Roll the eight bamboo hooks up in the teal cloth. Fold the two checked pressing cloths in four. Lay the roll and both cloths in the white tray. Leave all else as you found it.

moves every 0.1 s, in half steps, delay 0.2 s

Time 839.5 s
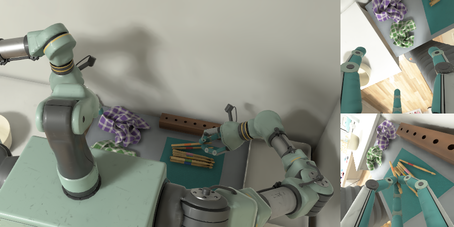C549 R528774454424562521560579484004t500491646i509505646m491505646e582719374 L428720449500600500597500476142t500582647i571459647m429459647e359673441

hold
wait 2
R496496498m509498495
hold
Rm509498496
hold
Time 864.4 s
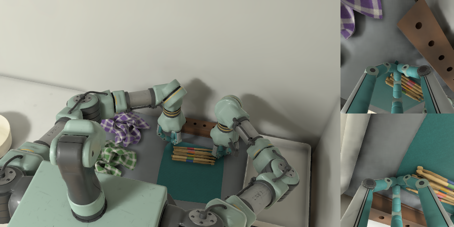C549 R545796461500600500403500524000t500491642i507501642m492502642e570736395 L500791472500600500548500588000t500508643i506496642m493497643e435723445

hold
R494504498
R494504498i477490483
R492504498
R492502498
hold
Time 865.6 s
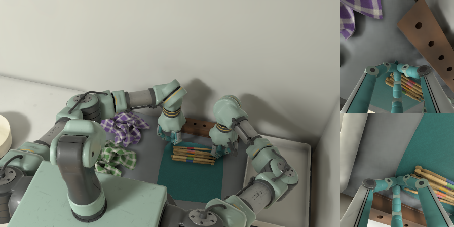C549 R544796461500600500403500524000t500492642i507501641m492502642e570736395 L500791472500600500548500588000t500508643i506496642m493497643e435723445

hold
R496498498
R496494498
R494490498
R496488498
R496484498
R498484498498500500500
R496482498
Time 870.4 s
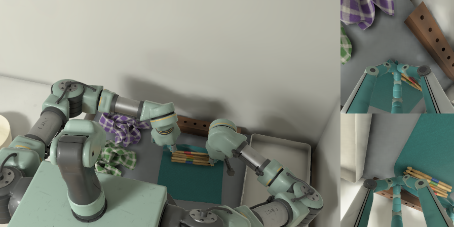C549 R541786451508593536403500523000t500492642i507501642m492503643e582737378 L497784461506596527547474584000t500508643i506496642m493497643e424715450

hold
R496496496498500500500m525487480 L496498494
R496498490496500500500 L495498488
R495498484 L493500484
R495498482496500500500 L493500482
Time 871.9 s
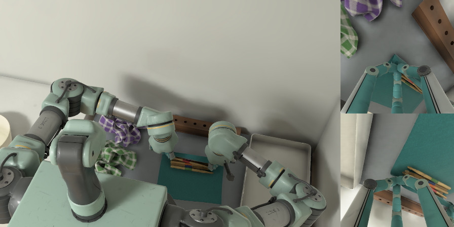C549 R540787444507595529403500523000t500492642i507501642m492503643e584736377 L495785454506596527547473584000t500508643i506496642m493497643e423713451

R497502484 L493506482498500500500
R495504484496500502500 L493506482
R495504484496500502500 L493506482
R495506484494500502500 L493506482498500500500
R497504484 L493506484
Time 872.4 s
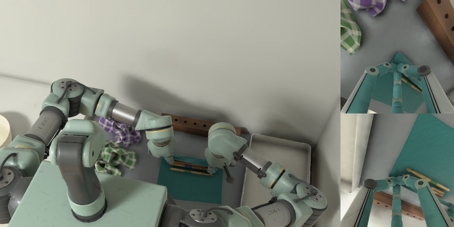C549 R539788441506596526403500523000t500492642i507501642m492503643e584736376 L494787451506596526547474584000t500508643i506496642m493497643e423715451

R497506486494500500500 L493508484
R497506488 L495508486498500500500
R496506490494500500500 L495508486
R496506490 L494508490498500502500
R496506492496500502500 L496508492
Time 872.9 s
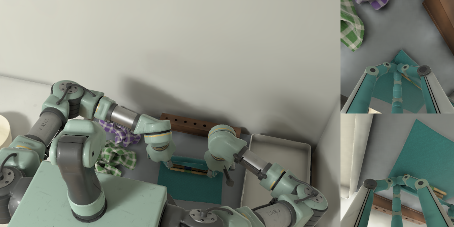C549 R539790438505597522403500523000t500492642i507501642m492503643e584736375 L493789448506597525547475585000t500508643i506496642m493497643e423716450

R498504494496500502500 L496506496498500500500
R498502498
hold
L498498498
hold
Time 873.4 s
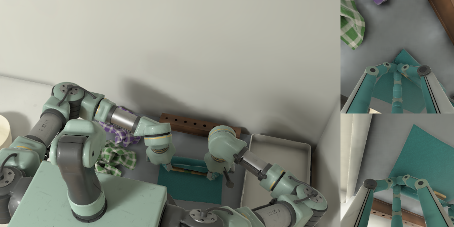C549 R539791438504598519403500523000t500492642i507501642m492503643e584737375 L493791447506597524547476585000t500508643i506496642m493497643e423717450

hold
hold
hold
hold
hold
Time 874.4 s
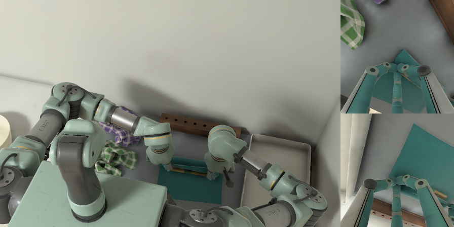C549 R539791438504598519403500523000t500492642i507501642m492503643e584737375 L493791447506597524547476585000t500508643i506496642m493497643e423717450

hold
hold
hold
hold
hold
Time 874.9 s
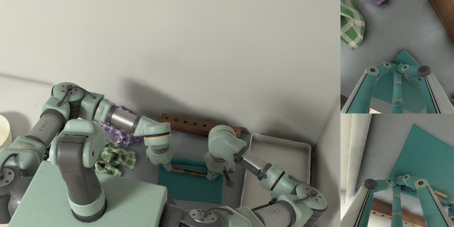C549 R539791438504598519403500523000t500492642i507501642m492503643e584737375 L493791447506597524547476585000t500508643i506496642m493497643e423717450

hold
hold
R496496492498500500500 L496498492
R497496488496500500500 L495498488498500500500
R495494484494500502500 L495498482
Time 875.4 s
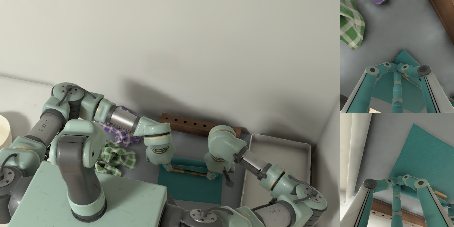C549 R539791438504598519403500523000t500492642i507501642m492503643e584737375 L493791447506597524547476585000t500508643i506496642m493497643e423717450

R495496482492500502500 L493496482498500502500
R495496482492500502500 L495496482498500502500
R493496482492500502500 L495496482
R493496484492500502500 L495498482498500500500
R493496484492500502500 L495498482498500500500
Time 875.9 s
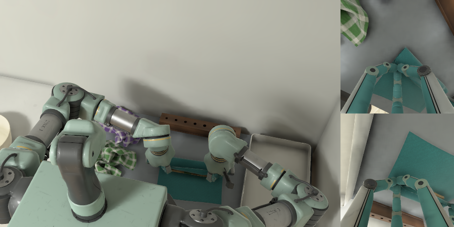C549 R538791434503599514403500523000t500492642i507501642m492503643e585735375 L492791444505597522547478585000t500508643i506496642m493497643e423717450

R495496486492500502500 L495498484
R495496486490500502500 L495498486496500500500
R495496486492500502500 L495498486
R495498486492500502500 L495498486
R495500486494500502500 L495500486498500502500
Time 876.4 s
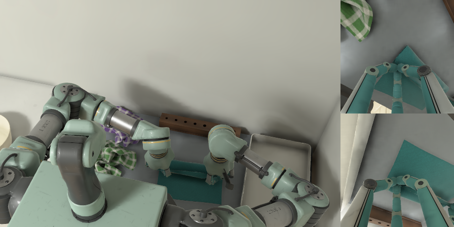C549 R537791431502600509403500523000t500492642i507501642m492503643e585734376 L491791441505598521547479586000t500508643i506496642m493497643e423718450

R495500486494500502500 L495500486498500502500
R497500486494500502500 L497502486496500502500
R497502488494500502500 L497502488
R497502488494500502500 L497504488496500500500
R495504488494500500500 L497504488
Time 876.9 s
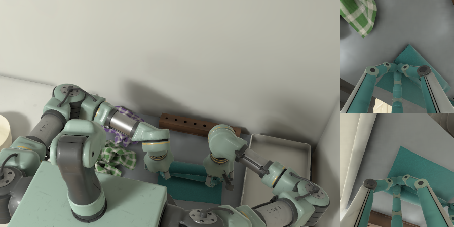C549 R537792428501600504403500523000t500492642i507501642m492503643e585734376 L491791438504598518547482586000t500508643i506496642m493497643e423719450

R495504488494500500500 L497504488
R495504488494500500500 L497504488498500500500
R496504490494500502500 L496506490
R496504490 L496506490496500500500
R498502492496500502500
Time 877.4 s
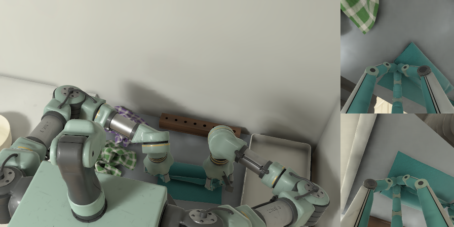C549 R536793426500600499403500523000t500492642i507501642m492503643e585734376 L490793436504599517547483586000t500508643i506496642m493497643e423720449

L496502496
R498498498
hold
hold
hold
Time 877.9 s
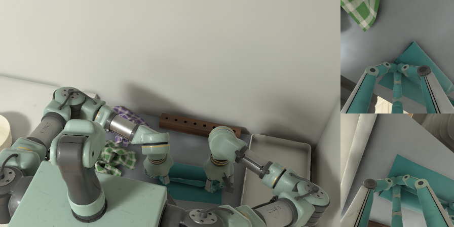C549 R536794425499600497403500523000t500492642i507501642m492503643e585734376 L490794435504599515547485587000t500508643i506496642m493497643e423721449

hold
hold
R498496496 L496496496
R498496494i476490482
R498494492t500511494i482493488m519491487 L496494494t500488494i484510489m517509488
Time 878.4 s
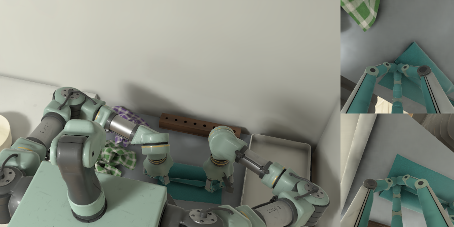C549 R536794425499600497403500523000t500492642i507501642m492503643e585734376 L490794435504599515547485587000t500508643i506496642m493497643e423721449

R498492492t500498501i497502499m503500498 L496492494t500501500i499501499m502500498
R498490492t500489504i508508504m492506503 L494490494t500510504i509495504m491494503
R498488494t500488504i510510504m490508503 L494488494t500512504i511494504m490493504
R498484496500498500500t500489503i512510504m489508504 L494486496498498500500t500512503i512493504m489493504
R498480496498496500500i507505502m494504502 L494482496496496502500t500506501i507496502
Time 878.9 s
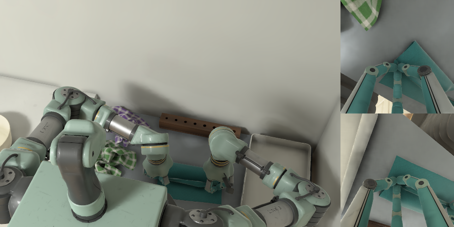C549 R536793424499600497403500523009t500486645i510505644m489505644e586733376 L490793434504599515547485587009t500513645i510494644m490494644e423720449

R498474498498494500500t500498500 L492476496494492502500
R498468498498492500500t500498500m499501500e500488510 L492472496494492502500t500501500m498499500
R496464498498492500500t500499500i501500500 L492468496494492500500
R496464498498492500500t500498500i502501500m498501500 L492468496494492500500t500502500i502499500m498499500
R496468498496492500500 L492470498494492500500
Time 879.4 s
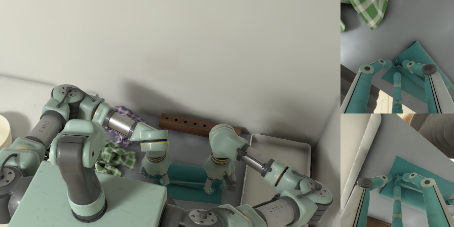C549 R536789424499600496402500519029t500478647i519511647m481511647e586730377 L489789433503599512544488589028t500522647i519489647m481489647e422718450

R494472498496492502500t500497500i503502500m497502500 L492474498494492500500t500503500i503498500m497498500
R494478500498482502500t500497500 L492480500492490496500
R494484500500472502500t500497500i503501500m497502500 L490484502492486494500t500503500i503498500m497498500
R492488500502464500500t500497500i503501500m497501500 L490488502490484490500t500503500
R492488502502462500500t500497500i503502500m497501500 L488488503491482488500t500503500i503498500m497499500
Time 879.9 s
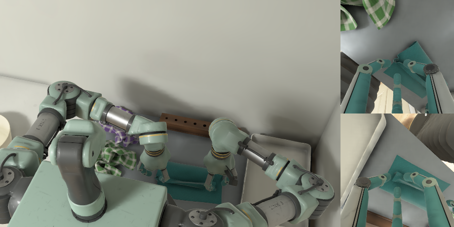C549 R536783424499600494401499511036t500474647i522513647m478513647e587727379 L488784433503600508538492592035t500525647i522487647m478487647e419717451

R490488504502460500500t500496500i504502500m496502500 L488488505491482488500t500503500i503498500m497499500
R490488504502460500500 L488488507491482488500t500503500m497498500
R486490505500460502500t500496500i504502500m496502500 L490490508491482488500t500503500i503499500m497498500
R486490505500460502500t500497500 L488490507489482487500t500503500i503499500
R484490507502460500500t500496500i504502500m496502500e485514515 L488490509489482487500t500504500i503498500m497498500
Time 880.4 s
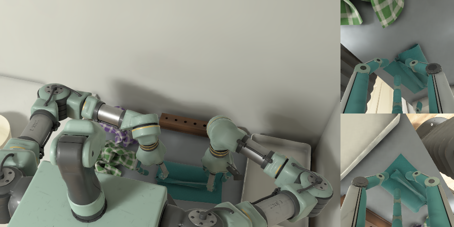C549 R534781425500600495402499481047t500469647i527516647m473516647e586728380 L486782434512599501525496597045t500531647i526485647m473485647e411720451

R484490507502460500500t500497500 L485490511489482487500i503498500
R482492507502460500500t500495500i504502500m496503500 L485490513491484488500t500503500i503498500m497498500
R482492509502460500500t500497500 L485490513491484488500t500503500i503498500m497498500
R480492509502460500500t500495500i504503500m496503500 L485492515491482488500t500503500i503498500m497498500
R478492509502462502500t500497500 L485492515491482488500t500503500
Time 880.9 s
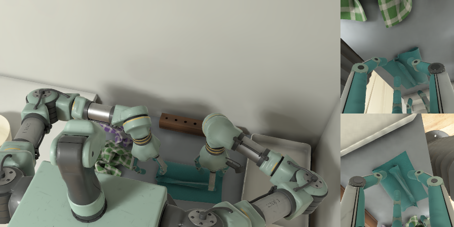C549 R531780426500600496410498457058t500463647i532518647m468518647e583729383 L484780437519598496514501599054t500535647i530482647m470483647e402724450

R475492511502462502500t500495500i504503500m496502500 L485492517491482488500t500503500i503498500m497498500
R477494513502460502500t500497500 L483492517491482488500t500503500
R477494513502460500500t500495500i504502500m496502500 L485492519489482487500t500504500i503498500m496498500
R475494515502460500500t500497500 L483494521489482487500i503499500
R473494515502460500500t500496500i504502500m496502500 L483494523491482488500t500504500i504498500m496498500
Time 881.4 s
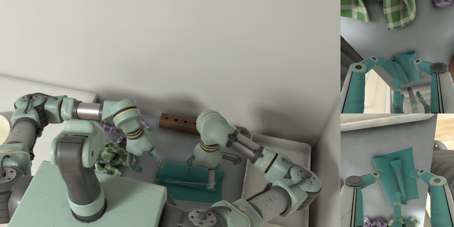C549 R527779429500600497428498431070t500457647i537522647m463521647e580731387 L481779440530595492500508600064t500540647i534480647m465480647e394728447

R471494515502460500500t500497500e471516523 L481494523491482488500
R471494517502460500500t500495500i505503500m495503500e471518523 L483496525491482488500t500504500i504498500m497498500
R471496517500460502500i503502500e469518523 L483496525491482488500m497498500
R469496517500462502500t500495500i505503500m495503500e469516525 L483496525491482488500t500504500i503498500m497498500
R469498517500462502500 L481496527491482488500t500503500i503498500m497498500
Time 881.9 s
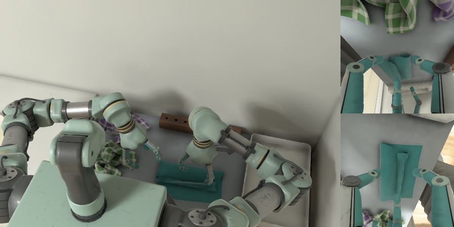C549 R522778433501600499448499415081t500451647i542524647m458524647e575733391 L478778445538592489490516598073t500545647i539478647m461478647e386731444

R467496519502460500500t500496500i504502500m496502500 L481496529491482488500t500504500i504498500m497498500
R469498519502462500500t500497500 L481498529491484488500
R477496513502472500500 L487498519
L492498510496494494500
hold
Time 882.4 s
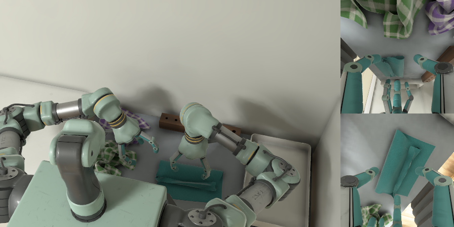C549 R515778437500600499475499403093t500446647i547527647m453527647e569735396 L475778452548587488479524595083t500550647i543475647m458475647e379734441

R500498498
hold
hold
L500498498
hold
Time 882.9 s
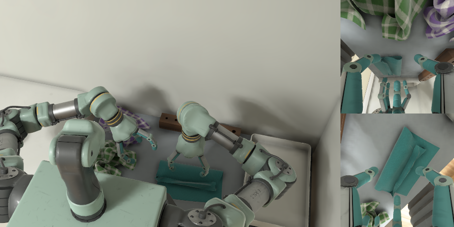C549 R515778437500600499477499403093t500445647i547527647m453527647e569736396 L475778452549586488478525594084t500550647i543475647m457475647e378735440

R500498498 L502498498
R502498498
L502498498
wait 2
R498510498
R496522496
R496532496500498500500
R496534494
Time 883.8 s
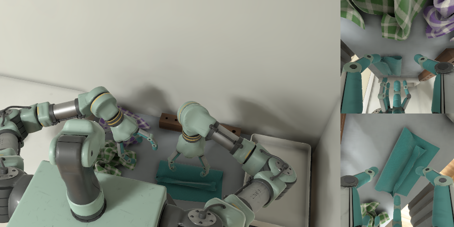C549 R515780437500600499477499403093t500445647i547527647m453527647e568737396 L475778452549586488478525594084t500550647i543475647m457475647e378735440

R496534494
R496530496502498500500
R496528496e485534487
R498524498e485532487
R498522498500498500500
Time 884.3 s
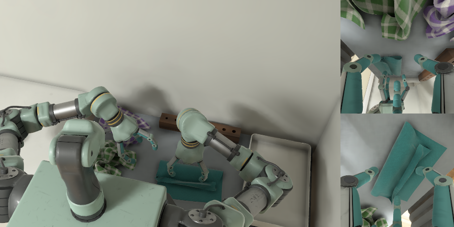C549 R514787437500600499478499402093t500445647i547527647m453527647e567743393 L475778452549586488478525594084t500550647i543475647m457475647e379735440

R500520498500498500500
R500516498 L500498498
R500514496
R498512496
R498512498
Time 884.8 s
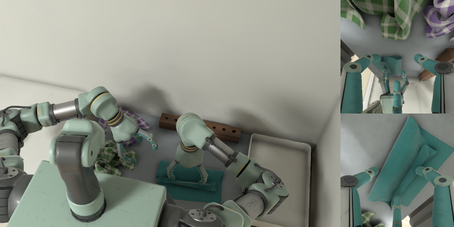C549 R514792437500600499479499402093t500445647i547527647m453527647e565748391 L475778452549586488478525594084t500550647i543475647m457475647e379735440

R498510498
R500506498
R500502498
hold
hold
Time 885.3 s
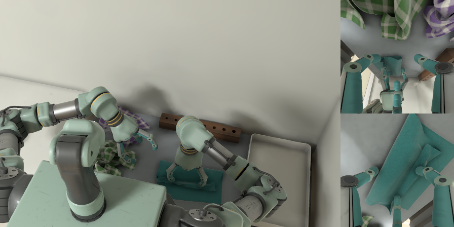C549 R514794436500600499479499402093t500445647i547527647m453527647e564749390 L475778452549586488478525594084t500550647i543475647m457475647e379735440

hold
R500498500t500502500i498499500m502499500
R500498502t500506500i493496500m506496500
R502498504t500505500i496498500m504498500
R502498506t500502500
R502496506t500506499i493496499m507496499
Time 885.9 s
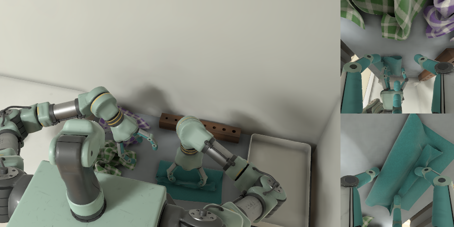C549 R514794437500600499479499402084t500450647i543525647m457525647e564749390 L475778452549586488478525594084t500550647i543475647m457475647e379735440

R502496506t500510499i489493498m512493498
R502496504t500511499i488493498m513493498
R502498504t500502500i499500500m501499500
R500498504t500502500i498499500m502499500
R500498504t500505500i494496500m506497500
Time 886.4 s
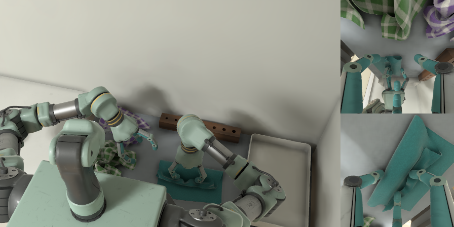C549 R514794438500600499479499402061t500460646i532519645m468519645e563749390 L475778452549586488478525594084t500550647i543475647m457475647e379735440

R502496504t500509499i489493498m511494498
R502496506t500509499i489493498m510494498
R502498506t500509498i491494497m509493497
Rt500509498i493494498m507493498
R502502504t500509498i494494498m506493498
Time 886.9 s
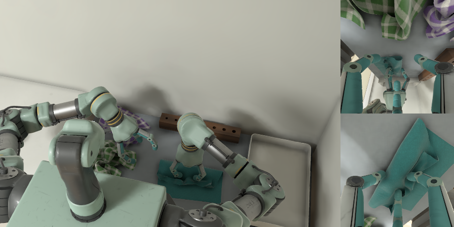C549 R515793440500600499479499402043t500466645i523515644m477516644e563749391 L475778452549586488478525594084t500550647i543475647m457475647e379735440

R502502504t500507499i496496499m504496499
R502502504t500507499i496496499m504497499
R502502504t500506499i496496500
R500502504t500505499m504497500
R500502504t500505499i497497500m503498500
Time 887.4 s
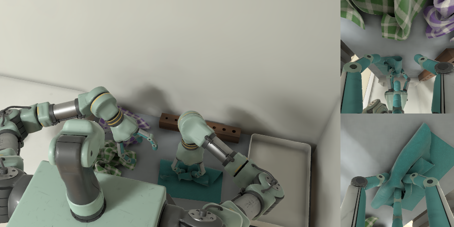C549 R515794441500600499479499402029t500473644i517511642m483510642e562749392 L475778452549586488478525594084t500550647i543475647m457475647e379735440

R500502504i497497500m503498500
R500502504t500505499m503497499
R500502504t500505499i497497500
R500502504t500505499m503498499
Ri498498500
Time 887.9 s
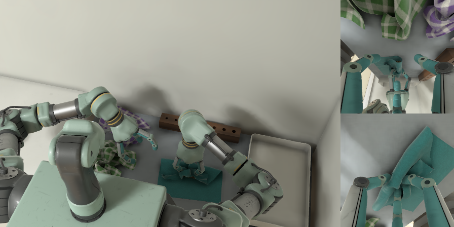C549 R515794443500600499479499402022t500476644i513509642m486509643e562749392 L475778452549586488478525594084t500550647i543475647m457475647e379735440

Rt500505499i498497500m503498500
Rm502497500
Rt500506499i497497500m502497500
Rm502497499
Rt500505499i499498500m501498500
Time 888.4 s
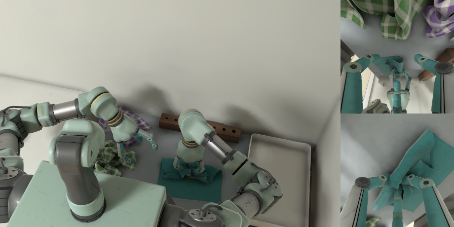C549 R515794443500600499479499402019t500478645i512509643m488508643e562749393 L475778452549586488478525594084t500550647i543475647m457475647e379735440

Rt500503500i501498501m499499501
Rt500502500i502499502m498500502
Rt500502500i503499502m497500502
Ri503500502
Rm497500502
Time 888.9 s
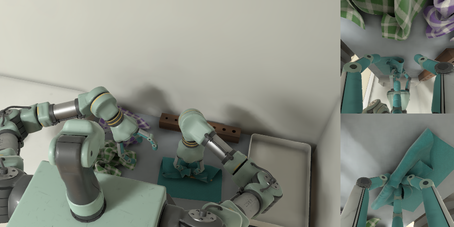C549 R515794443500600499479499402020t500477647i512509644m488509644e562749393 L475778452549586488478525594084t500550647i543475647m457475647e379735440

Rt500502499i504500502m496500502
R500498498
hold
hold
hold
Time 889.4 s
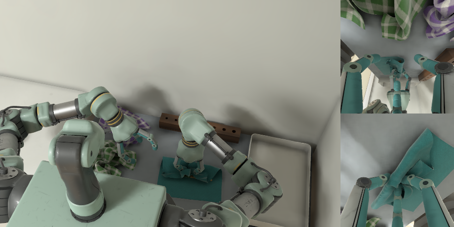C549 R515793444500600499479499402021t500477646i513510645m487509645e562748393 L475778452549586488478525594084t500550647i543475647m457475647e379735440

hold
R500498498
Rm498500501
hold
hold
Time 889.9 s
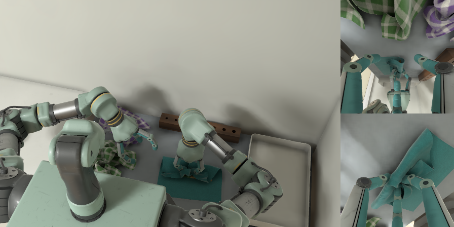C549 R515793444500600499479499402022t500477646i514510645m486509645e562748393 L475778452549586488478525594084t500550647i543475647m457475647e379735440

R500498498
hold
hold
hold
R498500496504500498500
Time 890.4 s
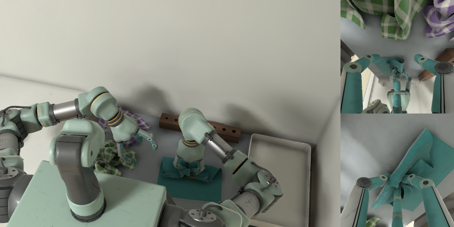C549 R515793444500600499479499402022t500477646i514510645m485509645e562748393 L475778452549586488478525594084t500550647i543475647m457475647e379735440

R498502496508500498500t500501500i503500501m497501501
R498502494510500498500t500496500i508503501m492504501
R500502496512500499500t500497500
R498502496512500497500t500492500i513506501m488507501
R498500496512500497500t500497501i510505502m491505502
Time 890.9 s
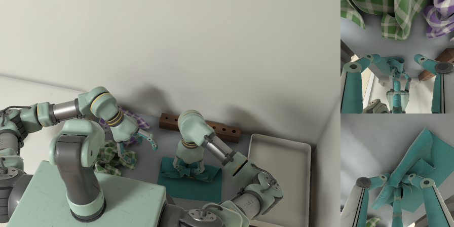C549 R515793444501600505479505402031t500474646i518511645m481511645e562749391 L475778452549586488478525594084t500550647i543475647m457475647e379735440

R498500496512500497500t500494501i514507502m486508502
R500500498512500497500t500496500i511505501m488507501
R500500498512500497500t500494500i512505501m486508501
R500500498512500497500m489506501
R500498498512500497500t500496500i509504500m489505501
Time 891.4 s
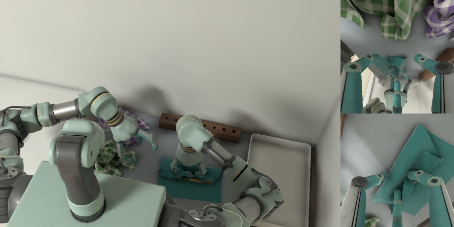C549 R515793444503599513479514403058t500466647i534520647m468519646e563751389 L475778452549586488478525594084t500550647i543475647m457475647e379735440

R500498498512500497500t500495500i508504500m489505501
R498498498512500497500i506503500
R498498496512500497500t500495500i500501500m490505501
R498498496512500497500i496498500
R498496498514500497500t500495500i498499500m497502500
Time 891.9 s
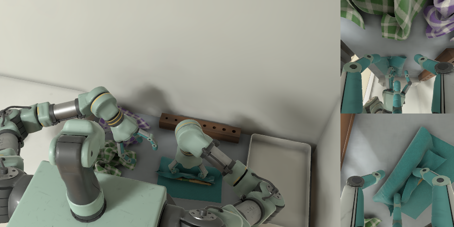C549 R515793444505598520480521404075t500460647i542523647m458524647e563753386 L475778452549586488478525594084t500550647i543475647m457475647e379735440

R500494498512500497500i499499500m501499500
R500494498512500497500t500495500i502501500m503499500e495518486
R500494498512500497500m503498500
R498494498512500499500t500496500i504502500m501500500
R498494496512500499500
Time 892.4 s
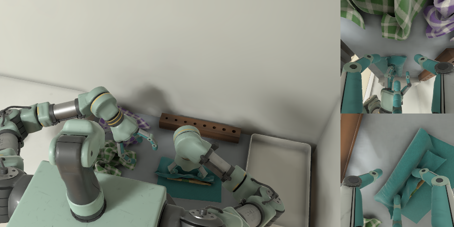C549 R515792444507595530481531407080t500453647i540523647m457525647e563756384 L475778452549586488478525594084t500550647i543475647m457475647e379735440

R500494496512500497500t500496500i504502500m498501500
R500494496512500497500i503502500
R498494496512500497500t500497500i503502500m497501500
R496496492510500498500m498501500
R497498488508500498500t500498500m498501500
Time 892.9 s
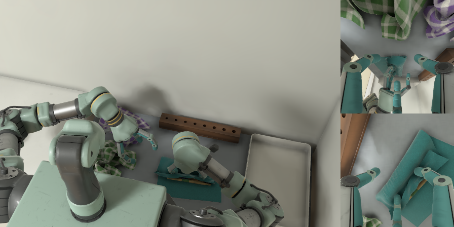C549 R515791444509592538481539410088t500448647i545526647m455526647e563758381 L475778452549586488478525594084t500550647i543475647m457475647e379735441

R497500486508500498500
R495500484506500498500t500498500i501501500m498501500
R495500482506500498500
R495500482506500498500
R497498482i502501500m498501500
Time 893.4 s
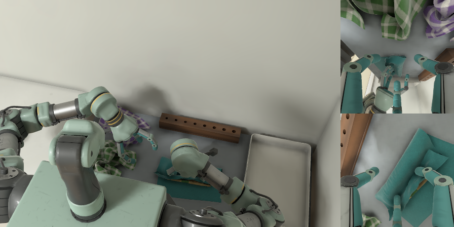C549 R515792442510590542482543412091t500446647i546526647m454526647e563760378 L475778452549586488478525594084t500550647i543475647m457475647e379735441

R497498484
R497498484m498502500
R497498484
R497498484i501502500
R497498484
